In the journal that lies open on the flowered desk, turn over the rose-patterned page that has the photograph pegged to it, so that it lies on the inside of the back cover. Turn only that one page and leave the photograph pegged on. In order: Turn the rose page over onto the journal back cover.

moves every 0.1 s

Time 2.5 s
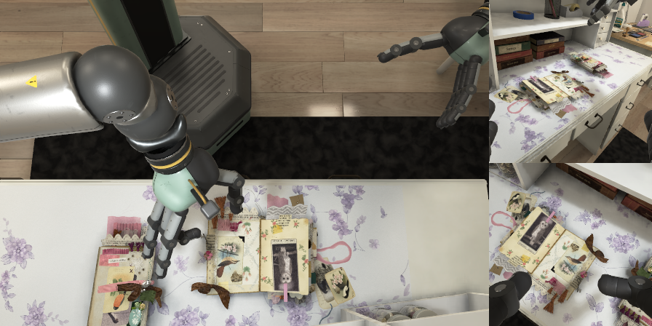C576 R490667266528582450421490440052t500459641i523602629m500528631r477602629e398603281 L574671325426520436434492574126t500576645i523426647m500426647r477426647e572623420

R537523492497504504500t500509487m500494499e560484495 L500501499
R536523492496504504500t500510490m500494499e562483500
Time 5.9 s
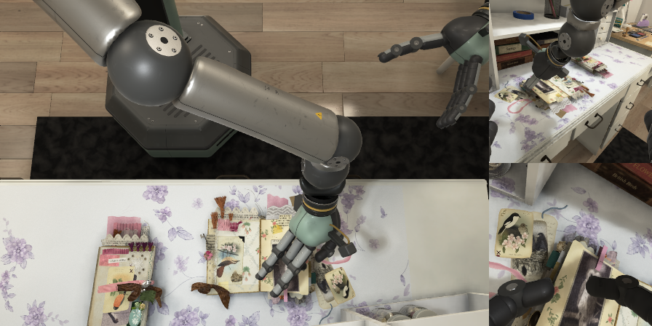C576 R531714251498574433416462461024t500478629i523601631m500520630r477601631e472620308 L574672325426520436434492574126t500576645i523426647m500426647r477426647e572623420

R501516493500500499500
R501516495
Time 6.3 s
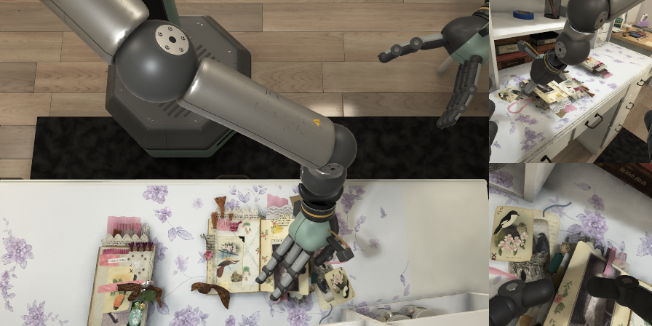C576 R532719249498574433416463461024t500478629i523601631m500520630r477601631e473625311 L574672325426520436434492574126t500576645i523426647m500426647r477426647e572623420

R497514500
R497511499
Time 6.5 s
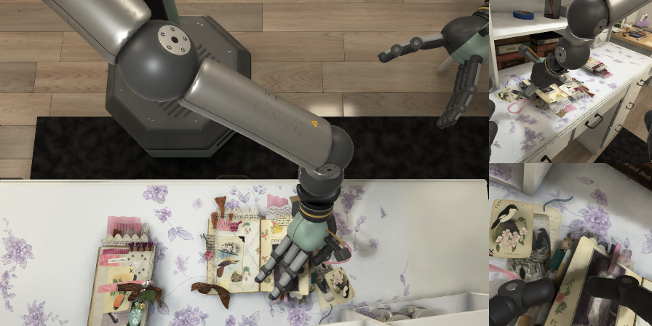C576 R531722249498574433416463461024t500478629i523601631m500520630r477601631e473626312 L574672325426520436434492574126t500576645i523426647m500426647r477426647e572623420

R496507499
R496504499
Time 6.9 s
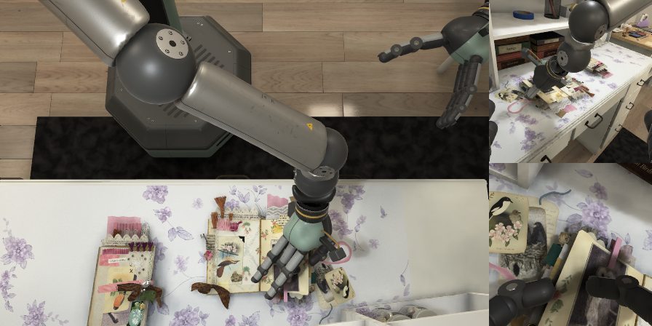C576 R529724249498574433416463461024t500478629i523601631m500520630r477601631e472627312 L574672325426520436434492574126t500576645i523426647m500426647r477426647e572623420

R498498499
R497495499
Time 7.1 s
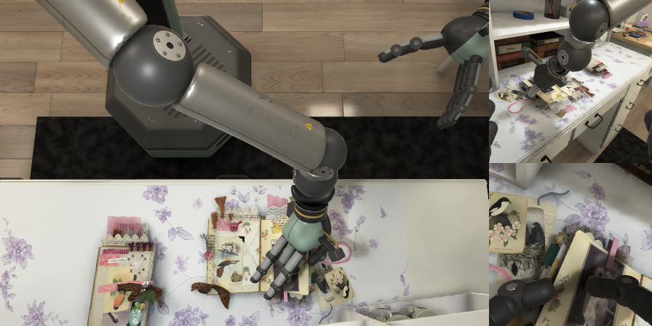C576 R529723249498574433416463461024t500478629i523601631m500520630r477601631e471626311 L574672325426520436434492574126t500576645i523426647m500426647r477426647e572623420

R496492499
R494488499
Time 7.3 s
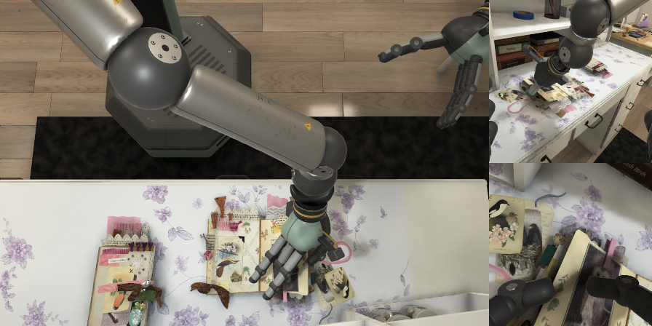C576 R528721249498574433416463461024t500478629i523601631m500520630r477601631e470624308 L574672325426520436434492574126t500576645i523426647m500426647r477426647e572623420

R493484499
R491484499
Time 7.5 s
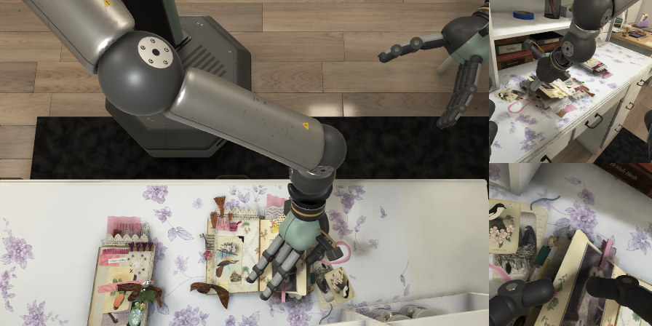C576 R527718249498574433416463461024t500478629i523601631m500520630r477601631e468621305 L574672325426520436434492574126t500576645i523426647m500426647r477426647e572623420

R491487498
R494493498
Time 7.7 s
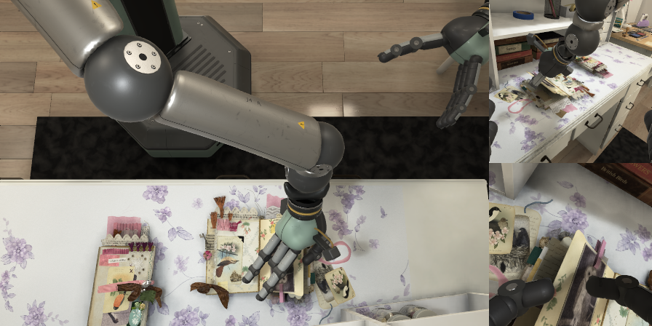C576 R525714249498574433415463461024t500478629i523601631m500520630r477601631e466617302 L574672325426520436434492575126t500576645i523426647m500426647r477426647e572623420

hold
hold
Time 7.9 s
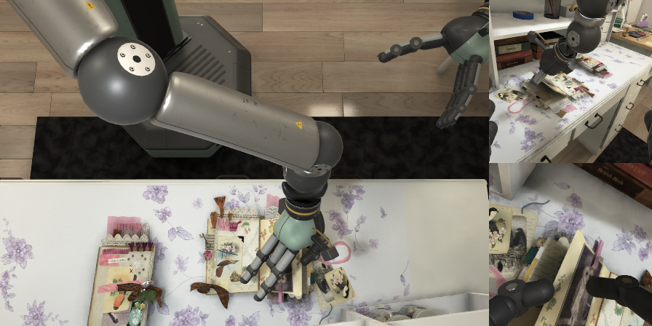C576 R524713249498574433415463461024t500478629i523601631m500520630r477601631e465617301 L574672325426520436434492575126t500576645i523426647m500426647r477426647e572623420

hold
R494496499
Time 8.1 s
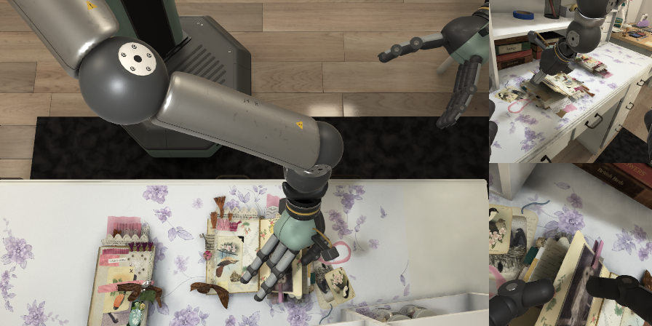C576 R524713249498574433416463461024t500478629i523601631m500520630r477601631e465617301 L574672325426520436434492574126t500576645i523426647m500426647r477426647e572623420

R487491499
R481490499501503501500
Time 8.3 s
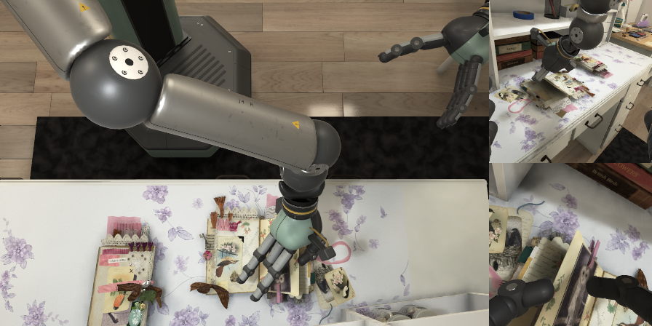C576 R522711249498574433415463461024t500478629i523601631m500520630r477601631e462614299 L574672325426520436434492574126t500576645i523426647m500426647r477426647e572623420

R477492500503507500500t500501499e489495491
R476494500505508495500e477495484
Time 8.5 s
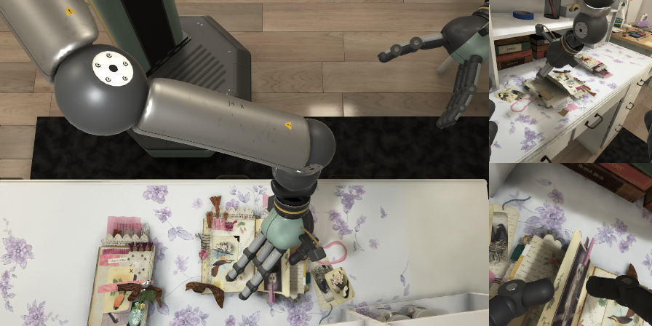C576 R517708250495575434414464465024t500478629i523601631m500520630r477601631e459613296 L574671325426520436434492575126t500576645i523426647m500426647r477426647e572623420

R475498499507507490500
R475504499508507486500
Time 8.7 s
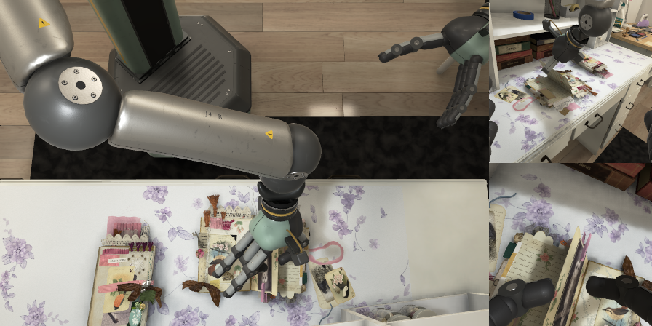C576 R511708250497579438409472468024t500479628i523601631m500520630r477601631e451612291 L574672325426520436434492575126t500576645i523426647m500426647r477426647e572623420

R475509500509507485500t500498500m500502500
R477512501509507485500t500497500m500503500
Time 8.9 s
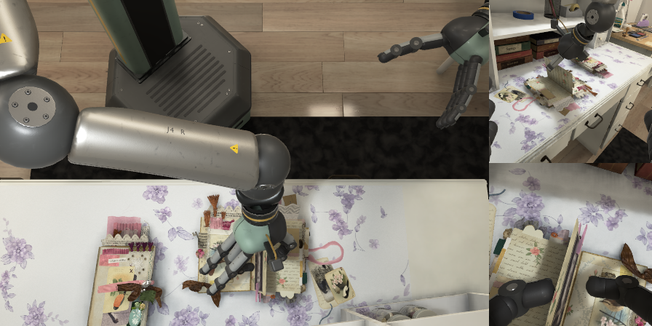C576 R506709250504582443405485472024t500478628i523601631m500520630r477601631e440611286 L574671325426520436434492575126t500576645i523426647m500426647r477426647e572623420

R479513500508507485500t500498500m500502500
R484512499507507486500t500495500m500504500
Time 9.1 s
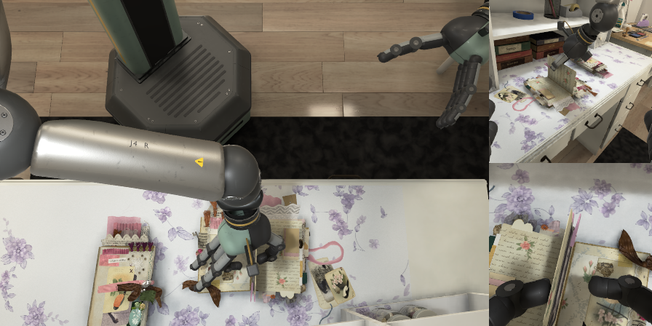C576 R501712251510585448403497477028t500477628i523601631m500522630r477601631e430612283 L574672325426520436434492574126t500576645i523426647m500426647r477426647e572623420

R488512497506506488500t500499500m500501500
R490514497505506492500t500496501m500504500
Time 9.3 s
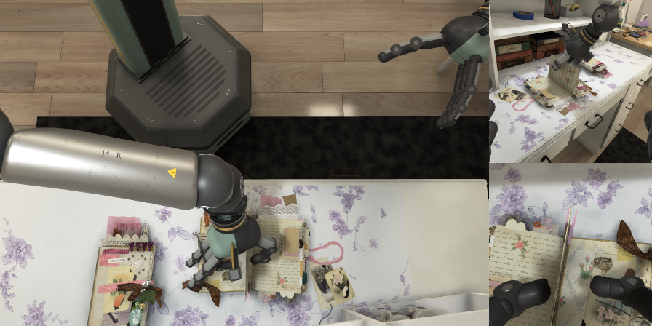C576 R498714251516586451402508482031t500475628i523601631m500524630r477601631e423613282 L574671325426520436434492574126t500576645i523426647m500426647r477426647e572623420

R491514496504506495500t500499501m500501500
R493514497503506498500t500496500m500504500
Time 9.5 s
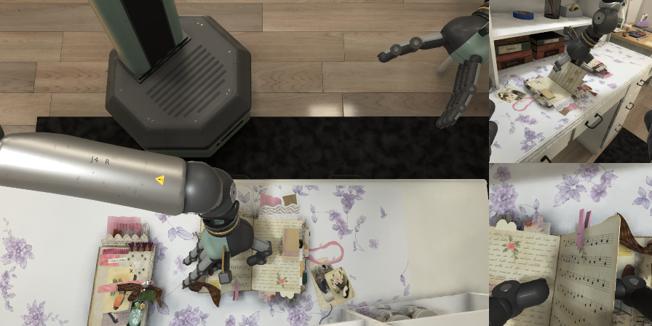C576 R497716251517586453402511486033t500474629i523601631m500525631r477601631e421614282 L574671325426520436434492574126t500576645i523426647m500426647r477426647e572623420

R494513497503506500500t500499500m500501500
R496512497504506500500t500496500m500504500
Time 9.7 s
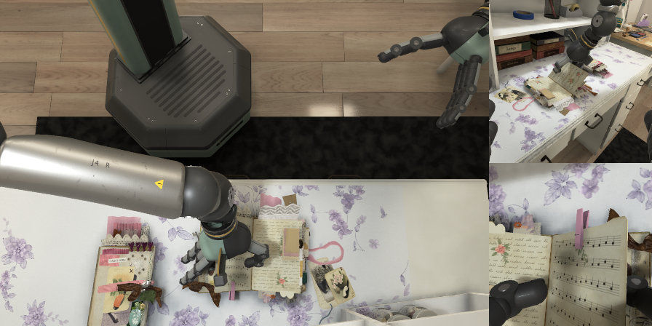C576 R495720250515588454401512492036t500472629i523601631m500526631r477601631e421616282 L574672325426520436434492574126t500576645i523426647m500426647r477426647e572623420

R496510496503506500500t500499500m500501500
R497508497503506500500t500496500m500504500
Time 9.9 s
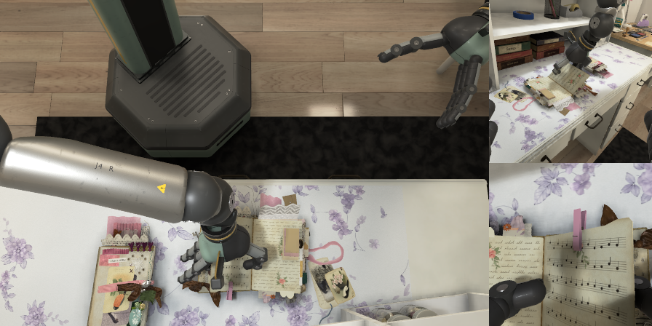C576 R494722249513589455401513497039t500471629i523601631m500528631r477601631e422617283 L574672325426520436434492574126t500576645i523426647m500426647r477426647e572623420

R497507498503506500500t500499500m500501500
R497507499t500496501m500504500
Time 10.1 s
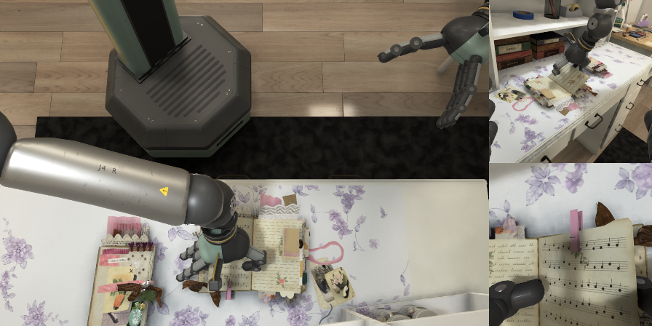C576 R493723249511590457401513502042t500470628i523601631m500529631r477601631e423618283 L574672325426520436434492574126t500576645i523426647m500426647r477426647e572623420

R497506500t500499501m500501500
R498505500t500496502m500503502
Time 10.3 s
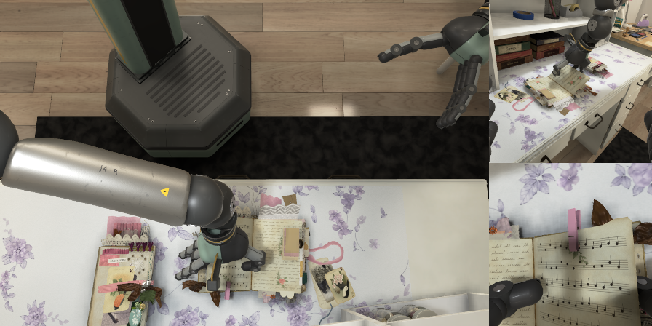C576 R493724249511590457401513502045t500469629i523601631m500531631r477601631e422618283 L574672325426520436434492574126t500576645i523426647m500426647r477426647e572623420

R498503500501500499500t500498501m500501500
R498503500t500496503m500503503
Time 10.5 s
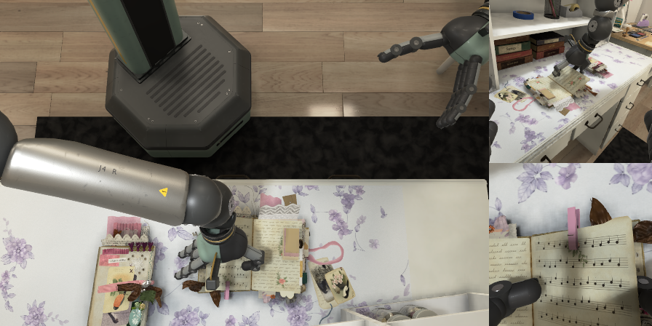C576 R493724250511590457401513502047t500468630i523601631m500532632r477601631e422619283 L574672325426520436434492574126t500576645i523426647m500426647r477426647e572623420

R498503500500500500500t500497501
R498502499t500494507m500506507
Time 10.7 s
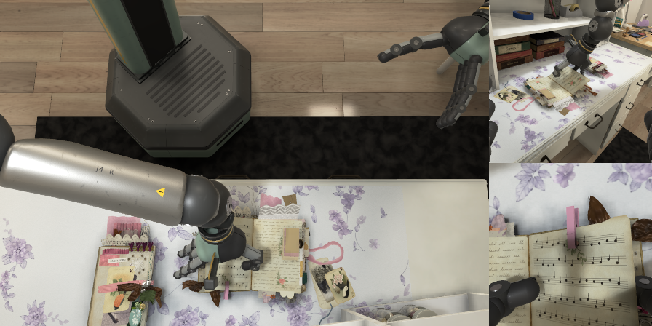C576 R492725250511590458401514502051t500465631i523601630m500534633r477601630e421619283 L574672325426520436434492574126t500576645i523426647m500426647r477426647e572623420

R498501499m500501501
R498501499t500496505m500503504
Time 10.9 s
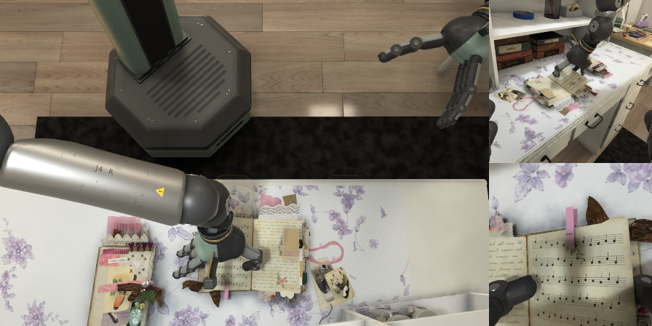C576 R492725250511590457401513502056t500463634i523601630m500536636r477601630e421619283 L574672325426520436434492574126t500576645i523426647m500426647r477426647e572623420

R498501499m500500501
R498501499t500497503m500504505
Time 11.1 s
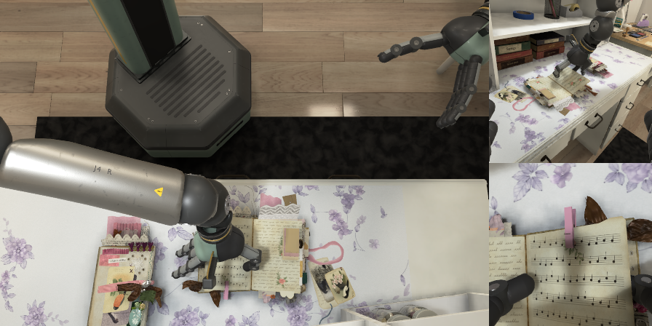C576 R491724250511590457401513502059t500460637i523601630m500537637r477601630e420619283 L574672325426520436434492574126t500576645i523426647m500426647r477426647e572623420

R498501499t500499502m500500501
R497500499t500498502m500503504
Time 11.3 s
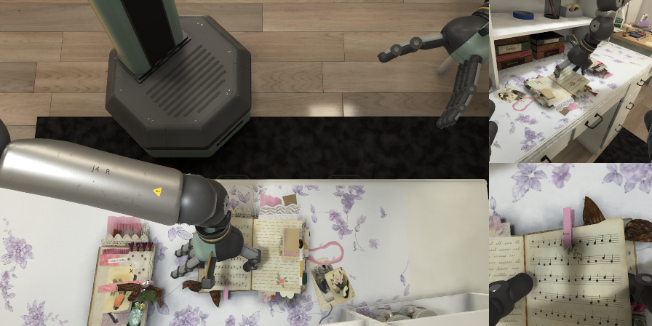C576 R491724250511590457401513502063t500458640i523601630m500539640r477601630e420618283 L574672325426520436434492574126t500576645i523426647m500426647r477426647e572623420

R497500498t500496505m500506507
Rt500492505m500509507
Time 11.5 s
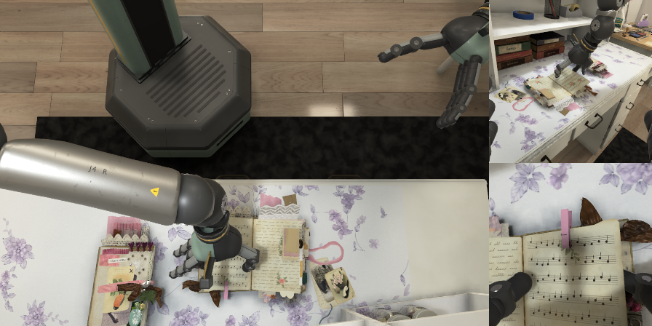C576 R490724250511590457401513502068t500457641i523601630m500542643r477601630e419618283 L574672325426520436434492574126t500576645i523426647m500426647r477426647e572623420

Rt500490504m500510504
hold
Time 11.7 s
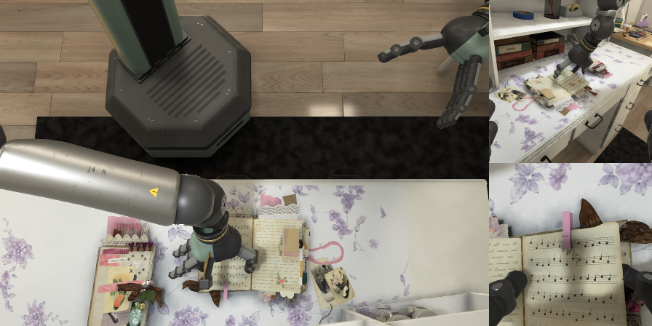C576 R490724250511590457401513502080t500451645i523601630m500548647r477601630e419618283 L574671325426520436434492574126t500576645i523426647m500426647r477426647e572623420

Rt500496500
R500501499
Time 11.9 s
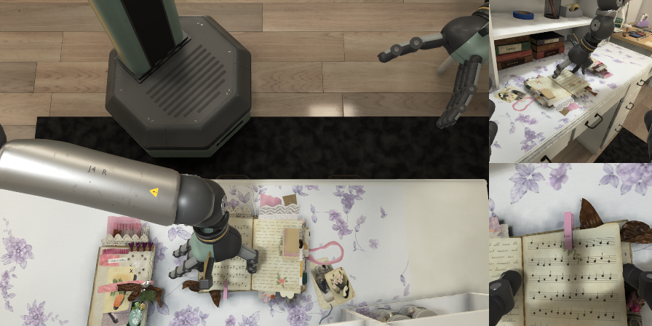C576 R490724250511590457401513502086t500447645i523601630m500551647r477601630e419618283 L574672325426520436434492574126t500576645i523426647m500426647r477426647e572623420

R500496499t500496500m500504500
R500490499t500493500m500507500
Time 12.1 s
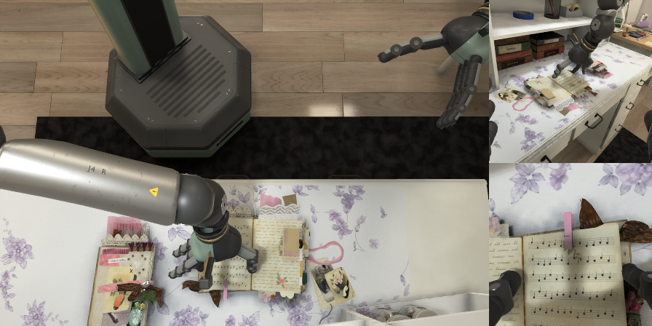C576 R490723250511590457401513502088t500447645i523601630m500552647r477601630e419618283 L574672325426520436434492574126t500576645i523426647m500426647r477426647e572623420

R501481501t500490500m500510500
R502474504t500488500m500511500
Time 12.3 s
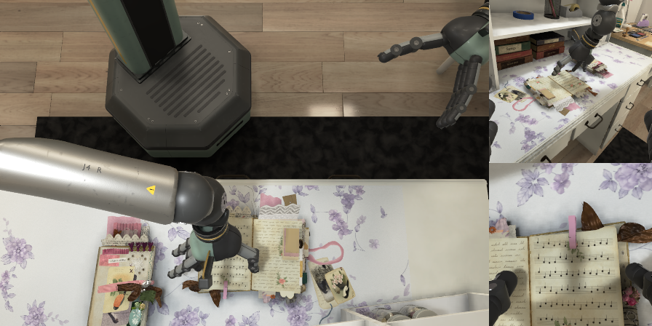C576 R490719251511590457401513502099t500442645i523601630m500558647r477601630e418616282 L574672325426520436434492574126t500576645i523426647m500426647r477426647e572623420

R504467507t500490500m500511499
R506465511t500488500m500511500
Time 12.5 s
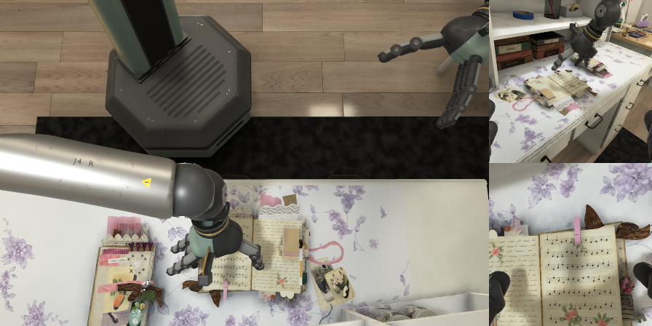C576 R491713252511590457401514502109t500436645i523601630m500563647r477601630e417612281 L574672325426520436434492575126t500576645i523426647m500426647r477426647e572623420

R509465514t500490500m500509500e508482498
R509468517e512482499
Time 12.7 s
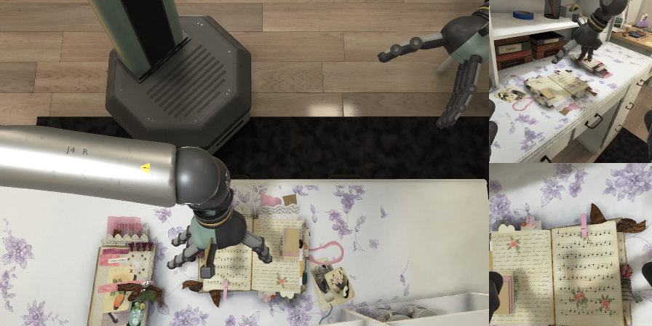C576 R493703256511590457401514502126t500428645i523601630m500572647r477601630e417609281 L574672325426520436434492574126t500576645i523426647m500426647r477426647e572623420

R510474517
R508482514
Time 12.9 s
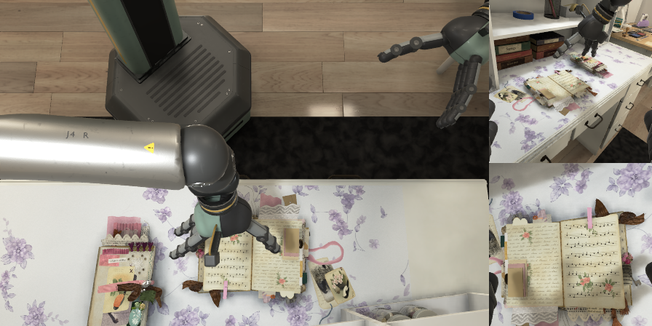C576 R494698259511590457401514502126t500425645i523601630m500574647r477601630e419605281 L574672325426520436434492575126t500576645i523426647m500426647r477426647e572623420

R505491508
hold
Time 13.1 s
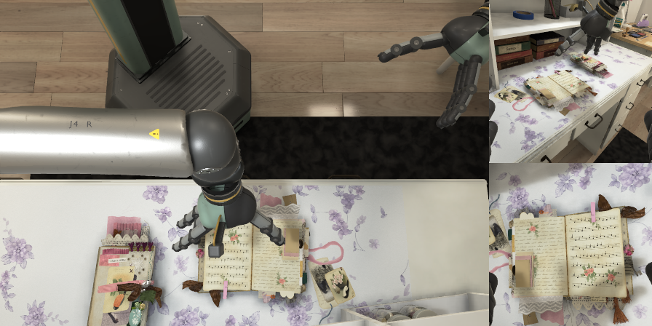C576 R496694263511590457401514503126t500425645i523601630m500574647r477601630e420604281 L574672325426520436434492575126t500576645i523426647m500426647r477426647e572623420

hold
hold
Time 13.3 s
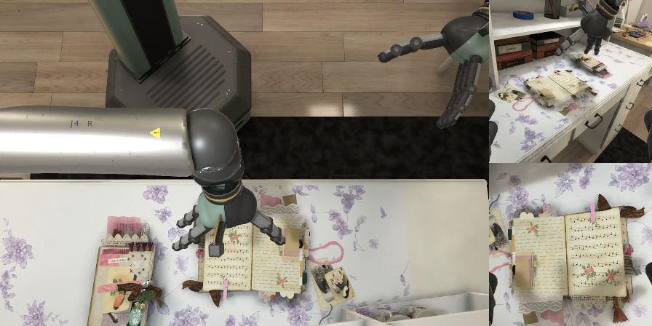C576 R496694262511590457401514503126t500425645i523601630m500574647r477601630e421604281 L574671325426520436434492575126t500576645i523426647m500426647r477426647e572623420

hold
hold
R501502499
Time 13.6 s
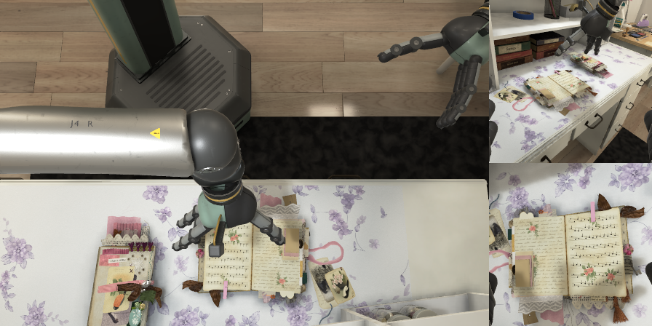C576 R496694263511590457401513503126t500425645i523602630m500574647r477602630e421604281 L574672325426520436434492574126t500576645i523426647m500426647r477426647e572623420

hold
hold
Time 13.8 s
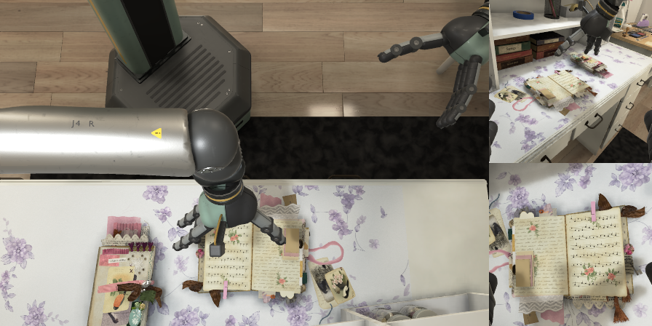C576 R496694263511590458401513503126t500425645i523602630m500574647r477602630e421604281 L574672325426520436434492574126t500576645i523426647m500426647r477426647e572623420

hold
hold
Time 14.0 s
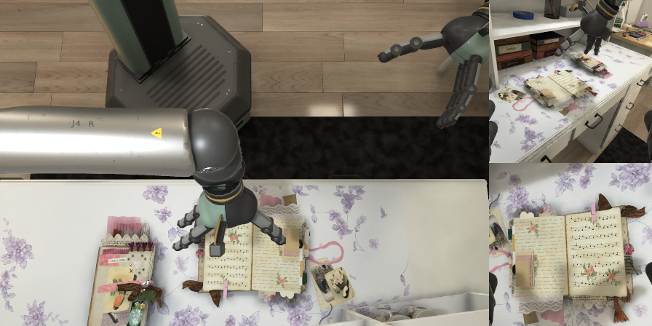C576 R496694263511590458401513503126t500425645i523602630m500574647r477602630e421604281 L574672325426520436434492574126t500576645i523426647m500426647r477426647e572623420

hold
hold
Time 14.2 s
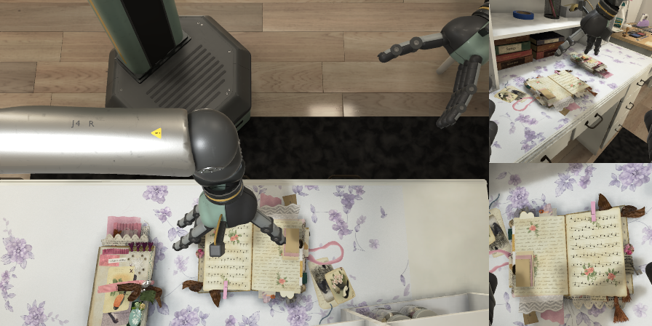C576 R496694263511590458401513503126t500425645i523602630m500574647r477602630e421604281 L574672325426520436434492574126t500576645i523426647m500426647r477426647e572623420

hold
hold
